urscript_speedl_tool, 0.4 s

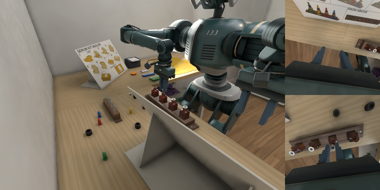R 94 346 669, 0 100 0, -49 0 87, 18. L 294 260 326, -1 100 -1, -49 0 87, 47. Base. Camera 454, -2 49 87, 100 4 0

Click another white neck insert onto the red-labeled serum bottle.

speedl(in_tool([0.000, 0.000, 0.028, 0.00, 0.00, 0.00]), a=5) # right
rq_move(232) # right
speedl(in_tool([0.000, 0.000, 0.000, 0.00, 0.00, 0.00]), a=5) # left
rq_move(145) # left
set_base([0.000, 0.000, 0.000])
